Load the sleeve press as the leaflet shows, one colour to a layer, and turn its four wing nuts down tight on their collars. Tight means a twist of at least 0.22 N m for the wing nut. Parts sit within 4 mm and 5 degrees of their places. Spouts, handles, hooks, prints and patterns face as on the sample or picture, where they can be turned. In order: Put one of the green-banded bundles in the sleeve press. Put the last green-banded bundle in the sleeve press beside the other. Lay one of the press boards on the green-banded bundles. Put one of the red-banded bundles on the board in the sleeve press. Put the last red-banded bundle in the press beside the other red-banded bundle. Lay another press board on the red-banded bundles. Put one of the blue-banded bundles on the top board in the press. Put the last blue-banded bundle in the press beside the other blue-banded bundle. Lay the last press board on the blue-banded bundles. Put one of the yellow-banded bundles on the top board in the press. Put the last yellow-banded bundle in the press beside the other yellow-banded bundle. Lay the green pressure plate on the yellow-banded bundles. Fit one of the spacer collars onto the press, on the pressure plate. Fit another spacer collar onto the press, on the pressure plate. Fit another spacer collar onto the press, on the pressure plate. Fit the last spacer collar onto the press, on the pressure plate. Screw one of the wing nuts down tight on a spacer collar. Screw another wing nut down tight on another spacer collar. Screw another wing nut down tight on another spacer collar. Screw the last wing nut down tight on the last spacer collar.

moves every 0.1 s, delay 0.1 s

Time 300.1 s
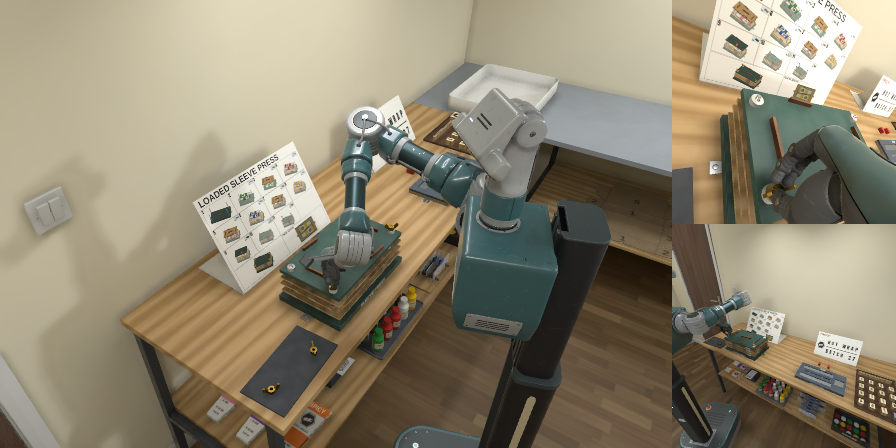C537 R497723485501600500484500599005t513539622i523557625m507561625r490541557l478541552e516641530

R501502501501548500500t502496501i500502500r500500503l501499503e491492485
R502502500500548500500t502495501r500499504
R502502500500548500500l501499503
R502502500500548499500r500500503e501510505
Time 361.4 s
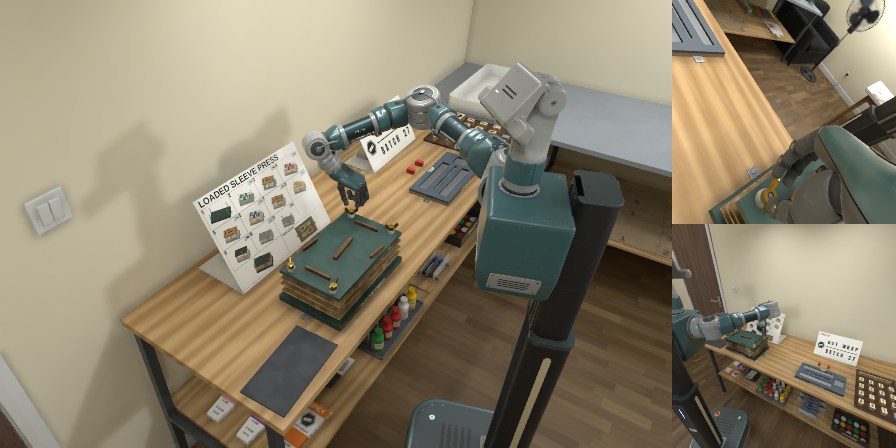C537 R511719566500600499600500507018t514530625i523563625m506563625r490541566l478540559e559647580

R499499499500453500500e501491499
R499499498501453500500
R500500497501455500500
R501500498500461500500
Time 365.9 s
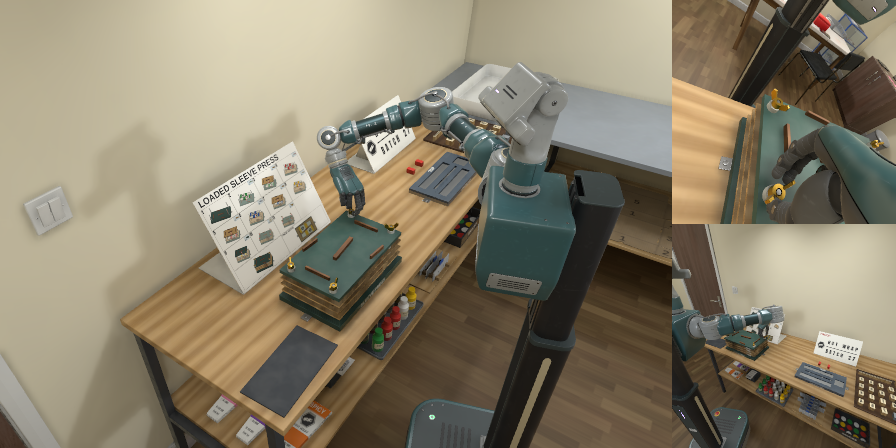C537 R512724566500600499555499417019t514530624i523563625m506565626r490541566l478540559e571653587

R501499499500512500500t513512497m499487495
R501499499500521500500
R501499499500529500500e523500507
R501499499500532500500m499487495
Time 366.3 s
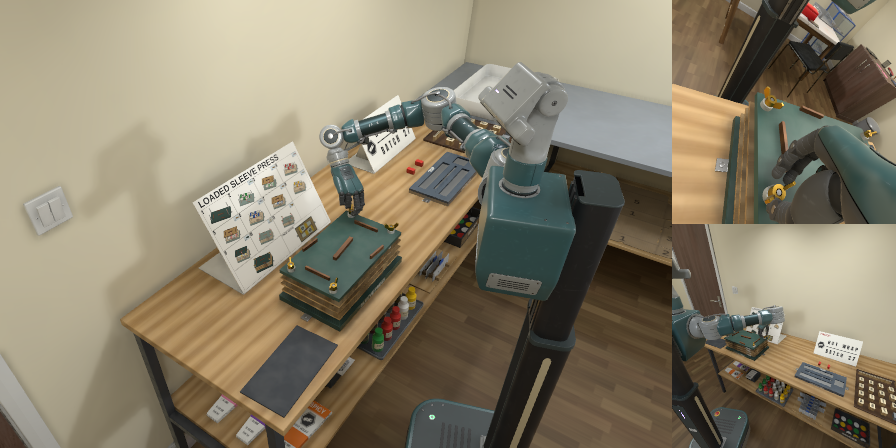C537 R512724566500600499539499408019t515530625i523563625m506565626r490541566l478540559e576653589

R501499499500530500500m499486494
R500500499500523501500t517513496m498485493
R499500499501513501500t520513496m497484493
Rt523514496m497483493
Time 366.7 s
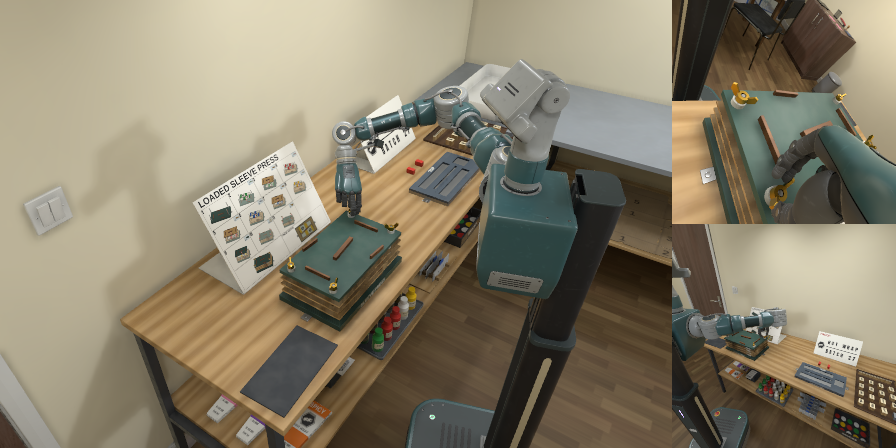C537 R513724565500600499507499400021t507529624i523563625m508566626r490541566l478540559e584654590

Rt525514496
R499499500500504500500t526515495m497482492
R499499500t527516495
Rt528516495m496481492
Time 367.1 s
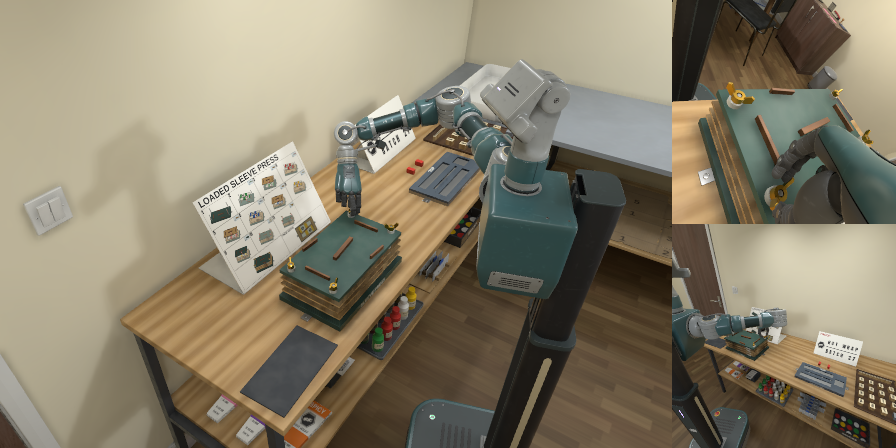C537 R513724565501600499506499400021t507529624i523563625m509566626r490541566l478540559e584654590

R499499499501506501500t529516494
R499499499501514501500t529517494m495480491
R499499499501522501500t530518494m495479491
R498499500501526501500
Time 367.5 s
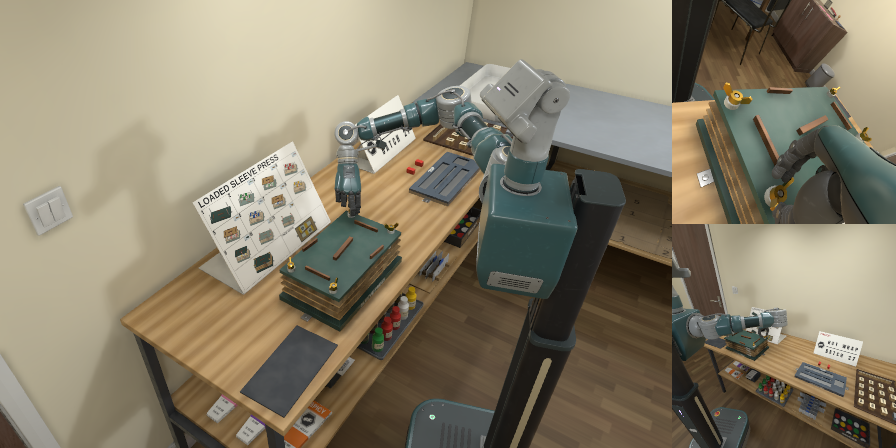C537 R513724565501600499498499400021t504529623i523563625m508566626r490541566l478540559e587654591

R497499500501524501500t534519494m496478490
R496499501501517502500t537520494
Rt538521494m496478490
R495499502501508502500t539522494m496477489
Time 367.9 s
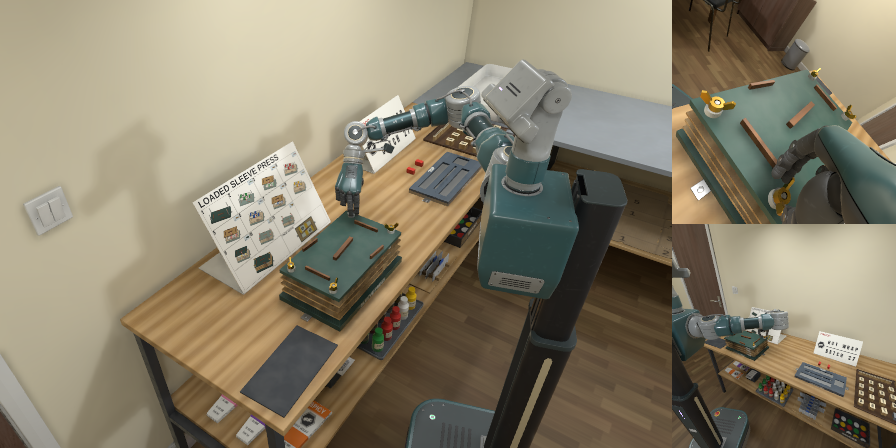C537 R514724565501600499480499402020t497529622i523563625m508566626r490541566l478540559e591654592

hold
R495499502501503502500t538519494i500504500m496481490
R495499502501492502500t538514495i500510500m495487491
R495499502501482502500t537507496i500514500m493494492
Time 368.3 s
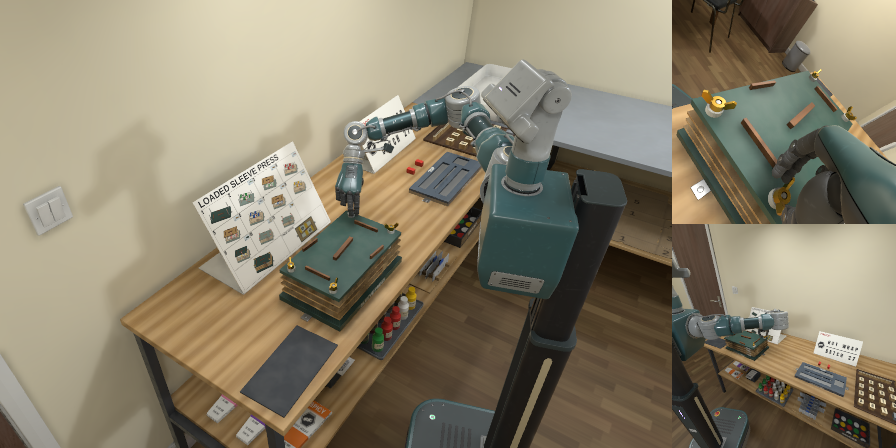C537 R514724565501600499488499401022t499529622i523567625m508566625r490541566l478540559e589654591

R495499501501477502500t536498498i500516500m492501494
R496498501501476502500t534489500i500517500m491508497
R496497500500475502500t532480502i500517500m490515500
R503499501500473500500t526475501i500517500m492524501e478498494
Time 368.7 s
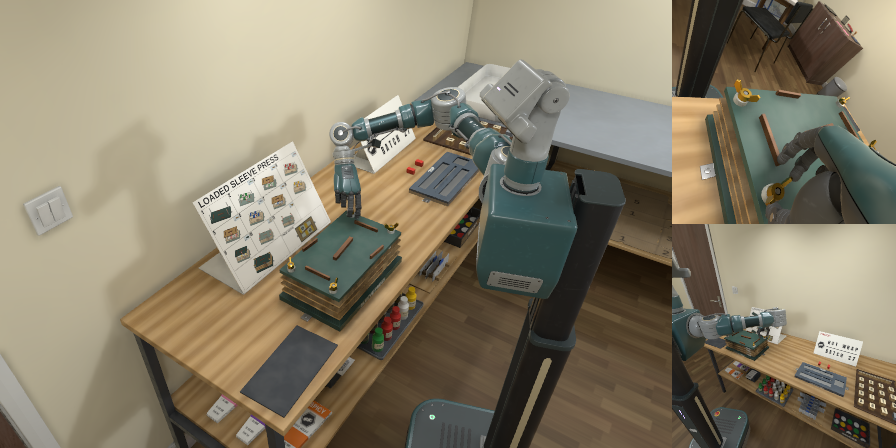C537 R511724565500600499526499403050t530517623i524589626m498575621r490541566l478540559e578654589

R504498500500472501500t499474501i500514499m503529503
R502498499501474500500t483480500m508521502
R499498498501479500500t480488499i500506499m509512502
R499497499500485500500t486495499m506504501
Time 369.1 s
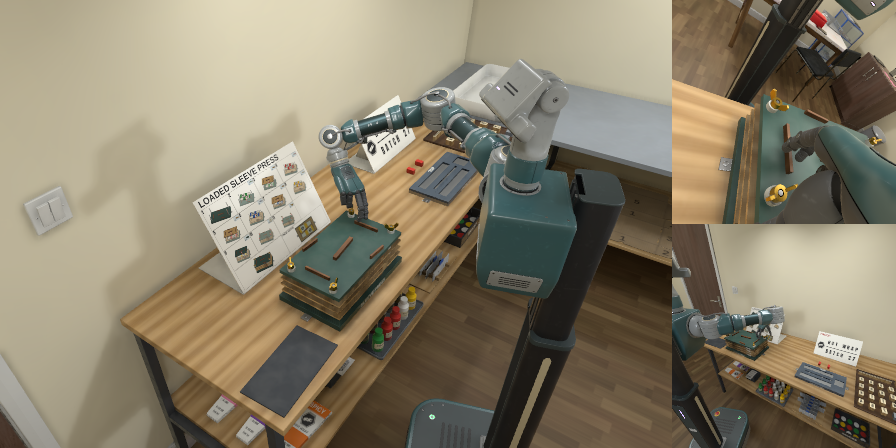C537 R512724566500600500558500419096t521490624i524604625m503605625r490541566l478540559e571653587

R500497499500488500500
R501497499500489500500m502500500
R501496499500488500500
R501494499500488500500
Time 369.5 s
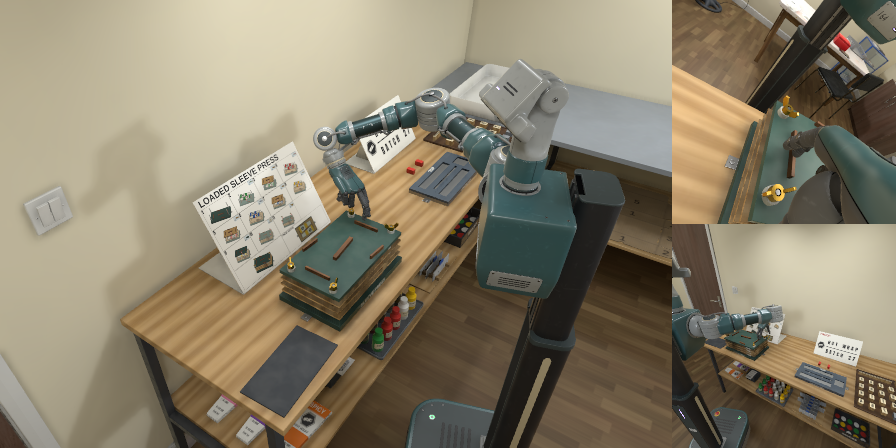C537 R512723566500600499571499430096t515488623i524606624m506606625r490541566l478540559e568653586

R500494499501488500500
R500493498501488500500
R501491499500487499500e493493496
R501488499500488500500
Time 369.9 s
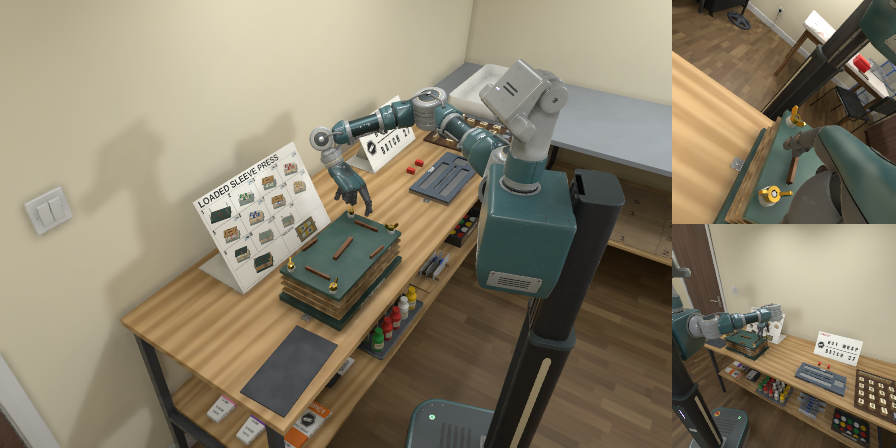C537 R512720566500600499582499443096t515488623i524606624m506606625r490541566l478540559e565651584

R501483499500493500500
R502478498
R503468497
R506464494
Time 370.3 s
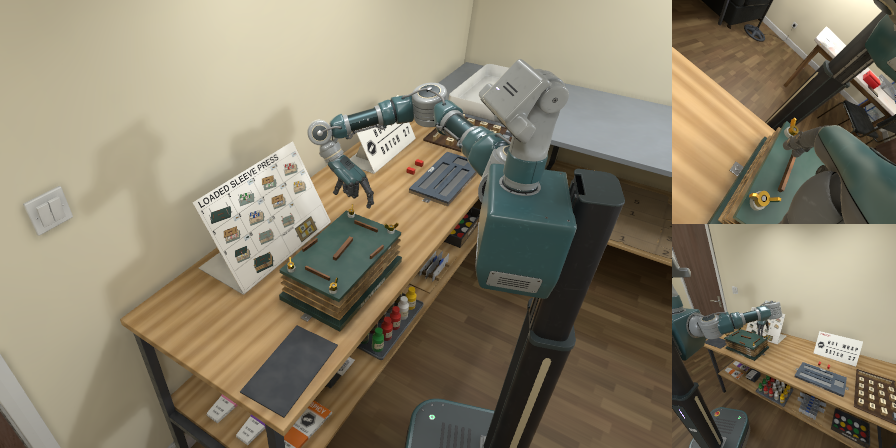C537 R512711566500600499586499449096t515488623i524606624m506606625r490541566l478540559e566648584

R512465490
R515473489
R514481490
R509489493
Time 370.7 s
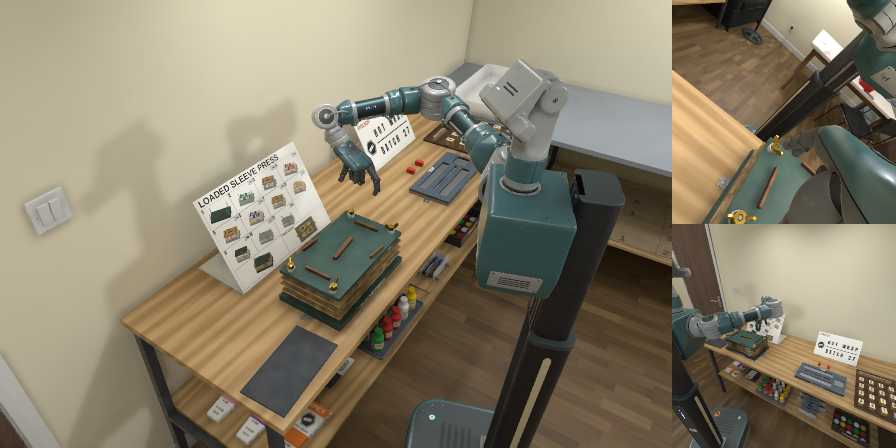C537 R517700563500600499586500449096t515488623i524606624m506606625r490541566l478540559e571644586

hold
hold
hold
R501499498
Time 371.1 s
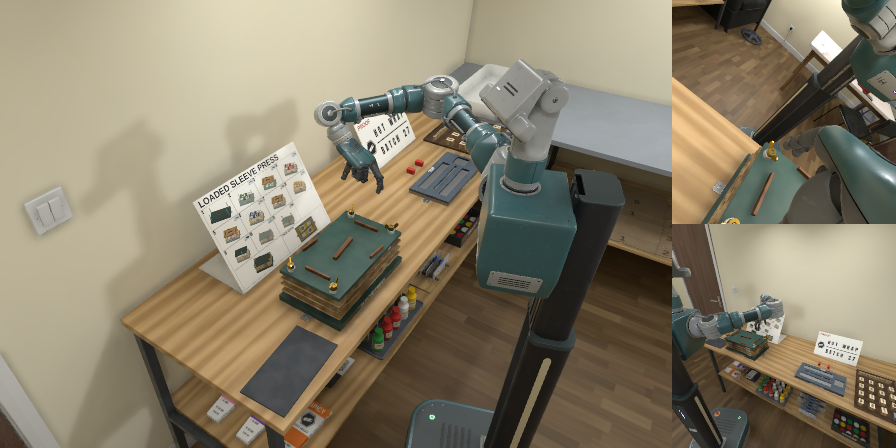C537 R518699562500600499586499449096t515488623i524606624m506606625r490541566l478540559e572644586

hold
hold
hold
hold
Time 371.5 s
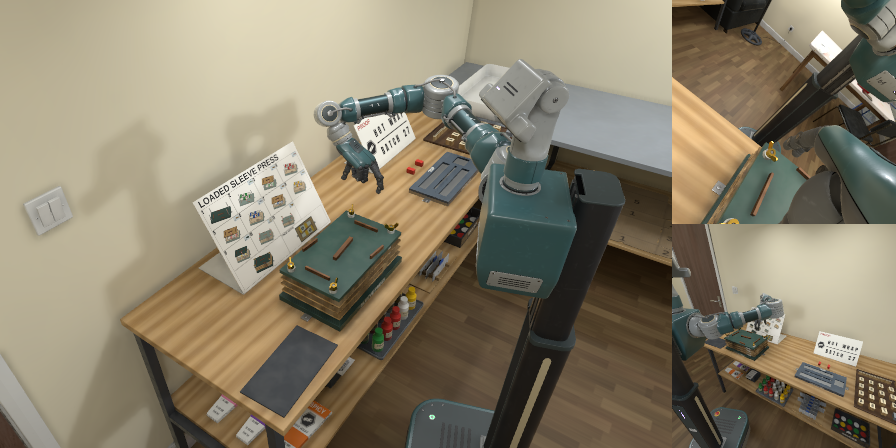C537 R518698562500600499586499449096t515488623i524606624m506606625r490541566l478540559e572644586

hold
hold
hold
hold
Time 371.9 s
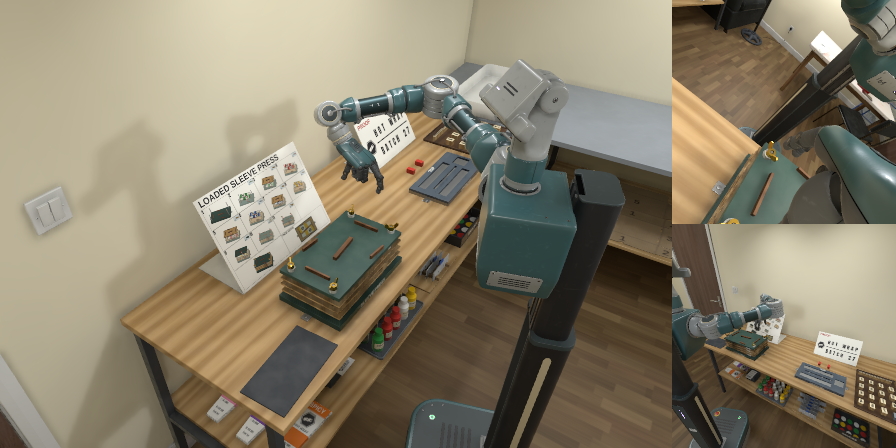C537 R518699562500600499586499449096t515488623i524606624m506606625r490541566l478540559e572644586

done
